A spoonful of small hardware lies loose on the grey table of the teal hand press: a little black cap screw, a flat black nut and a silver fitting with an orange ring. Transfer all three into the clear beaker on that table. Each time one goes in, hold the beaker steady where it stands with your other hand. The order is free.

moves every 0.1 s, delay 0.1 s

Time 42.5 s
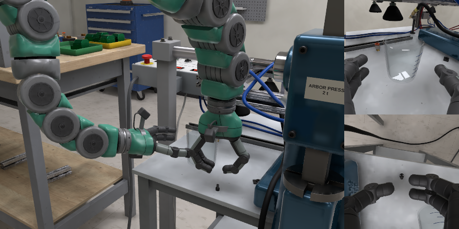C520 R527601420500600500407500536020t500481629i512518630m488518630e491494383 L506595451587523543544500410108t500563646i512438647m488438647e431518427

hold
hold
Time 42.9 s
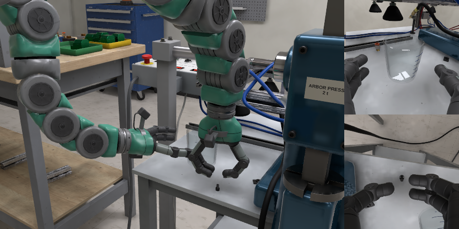C520 R527602420500600500407500536020t500481629i512518630m488518630e492495383 L506595451587523543544500410108t500563646i512438647m488438647e431518427

R500508500 L509504504
R500510500 L512505505
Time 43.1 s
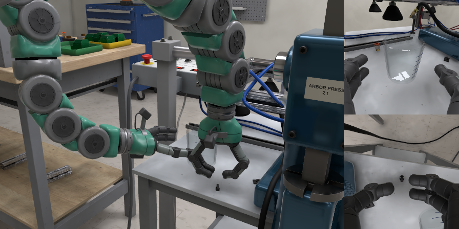C520 R527604420500600500407500536020t500481629i512518630m488518630e492496383 L509597452587523543544500410108t500563646i512438647m488438647e432519427

R500511500 L514506507
R500512500 L516507508
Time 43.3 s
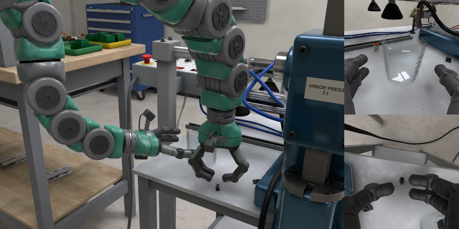C520 R527606420500600500407500536020t500481629i512518630m488518630e492498384 L511597453588523543544500410108t500563646i512438647m488438647e434520427

R500512500 L515508507
R500512501 L514508506500500500500
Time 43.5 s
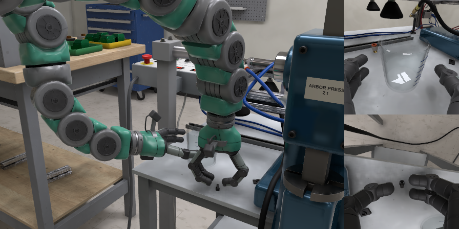C520 R527608420500600500407500536020t500481629i512518630m488518630e492500384 L514599454588523543544500410108t500563646i512438647m488438647e436523427

R500511501 L515506507
R500510500 L513505506
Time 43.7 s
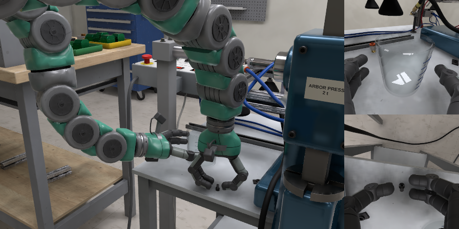C520 R527611420500600500407500536020t500481629i512518630m488518630e492502385 L517601456588522543544500410108t500563646i512438647m488438647e437524427

R501508500 L510505504
R500505500 L505504503
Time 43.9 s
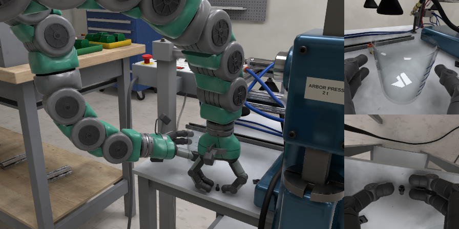C520 R527612420500600500407500536020t500481629i512518630m488518630e492503385 L520602457588522543544500410108t500563646i512438647m488438647e439526426

hold
L500500500
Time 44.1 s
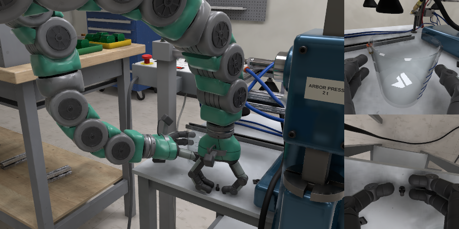C520 R527613420500600500407500536020t500481629i512518630m488518630e492503385 L520602457588522543544500410108t500563646i512438647m488438647e439526426

hold
Rt500503501i500498501m500498501 Lt500496500i500502500m500502500
Rt500505501i500496501m500496501 Lt500490500i500507500m500507500
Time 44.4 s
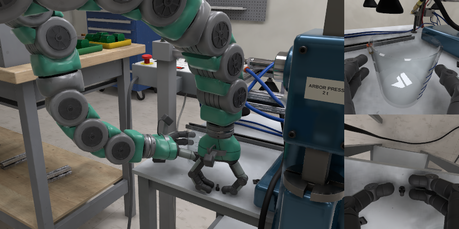C520 R527613420500600500407500536019t500481629i512518630m488518630e492503385 L520602457588523543544500410107t500562646i512438647m488438647e439526426

Ri500495500m500495500 Lt500488500i500511500m500511500
R500502499t500504500i500495500m500495500 Lt500491500i500511500m500511500
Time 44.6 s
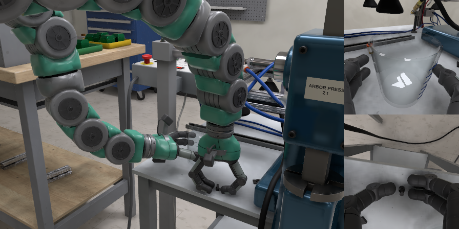C520 R527612420500600500407500536013t500485630i512515631m488515631e492503385 L520602457588523543544500410094t500555646i512444647m488444647e439526426

Rt500503500i500495500m500495500 Lt500495500i500511500m500511500
Rt500503500i500495500m500495500 Lt500496500i500510500m500510500
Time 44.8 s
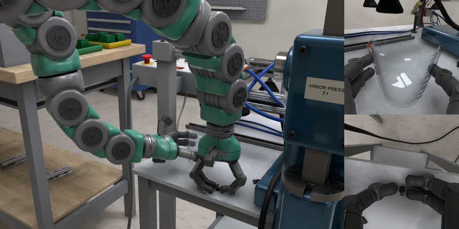C520 R527613420500600500407500536008t500487629i512512630m488512630e493503385 L520602457588523543544500410083t500551646i512451647m488451647e439526426

Rt500503500i500495500m500495500 Lt500496500i500504500m500504500
Rt500503500i500495500m500495500 Lt500494500i500504500m500504500
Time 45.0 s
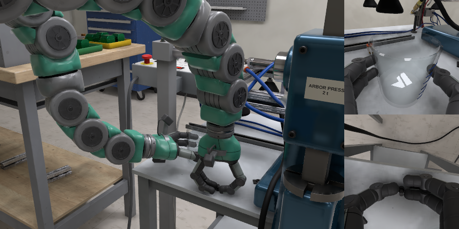C520 R527613420500600500407500536004t500488629i512509630m488509630e493503385 L520602457588523543544500410077t500549646i512455647m488455647e439526426

Rt500499500i500495500m500500501 Lt500503500i500501500m500501500
Rt500500499i500500499m500499499 Lt500500501i500504499m500505499
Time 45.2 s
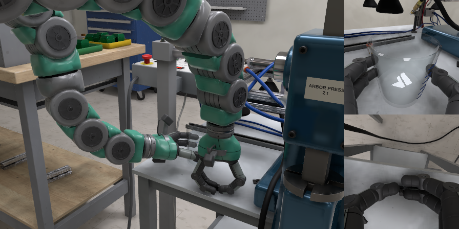C520 R527612420500600500407500536002t500488630i512506630m488509631e493503385 L520602457588523543544500410076t500548646i512455647m488455647e439526426

Rt500502498i500500499m500498498 Lt500499500
Rm500498499 Lt500494500i500506500m500506500
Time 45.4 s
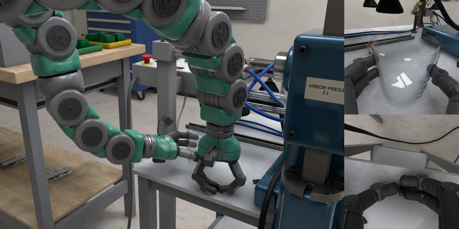C520 R527613420500600500407500536002t500488629i512506630m488509630e492503385 L520602457588523543544500410076t500550646i512457646m488457646e439526426

Rt500503499m500497499 Lt500493499i500505500m500505500
Li500506500
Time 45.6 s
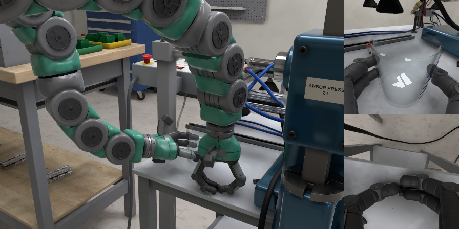C520 R527613420500600500407500536002t500488629i512506629m488509630e493503385 L520602457588523543544500410074t500549646i512458647m488458647e439526426

Lm500506500
Lt500494500
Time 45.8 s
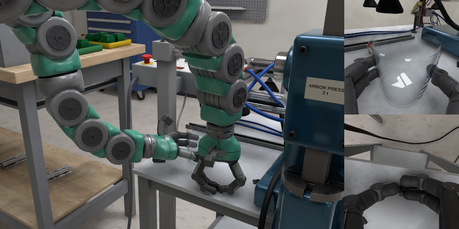C520 R527613420500600500407500536002t500488629i512506629m488509630e493503385 L520602457588523543544500410074t500549645i512458647m488458647e439526426

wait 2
R500496500
R500490501500499500500
